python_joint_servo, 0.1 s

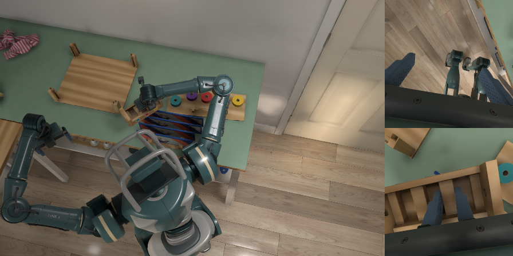R joints 123 47 -102 118 -83 84 -113, 437 -168 161, 33 1 -94, 5 -100 1, 22. L joints 147 45 -122 96 -51 99 -138, 412 248 267, 0 0 -100, 0 -100 0, 110. Torso joints 251. Base. Camera -378 50 1601, 38 -21 -90, -53 -85 -3
right.servo_j([2.138, 0.822, -1.776, 2.061, -1.449, 1.457, -1.980])
right.gripper.move(0.022)
left.servo_j([2.574, 0.781, -2.133, 1.667, -0.895, 1.728, -2.401])
left.gripper.move(0.110)
torso.move(0.251)
base.move(0.000, 0.000, 0.000)

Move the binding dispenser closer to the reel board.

right.servo_j([2.137, 0.831, -1.771, 2.061, -1.445, 1.452, -1.983])
right.gripper.move(0.000)
left.servo_j([2.575, 0.780, -2.133, 1.668, -0.895, 1.727, -2.400])
base.move(0.000, 0.000, -0.038)
